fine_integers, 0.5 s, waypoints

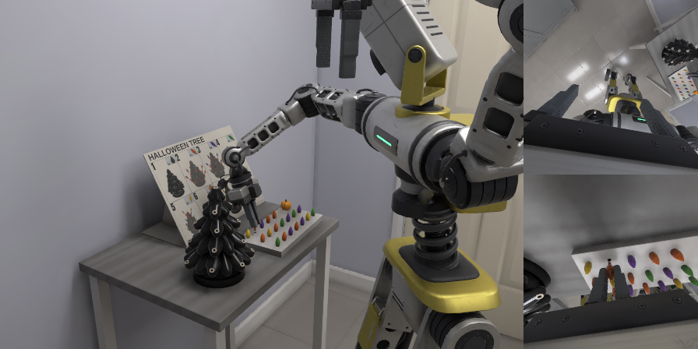R 319 -423 56, -28 19 -94, -56 -83 0, 12. L 281 195 591, 0 0 -100, 0 -100 0, 110. Base. Camera 480 864 669, -13 -93 -34, -99 14 0
31909,-42251,5552,-28658,8684,5048,1231,28076,19483,59052,31415,1,-4,11000,0,0,0

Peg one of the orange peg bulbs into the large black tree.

33321,-39421,13552,-26522,7310,3232,27,27984,19505,58965,31413,-1,6,11000,-48,-8,2
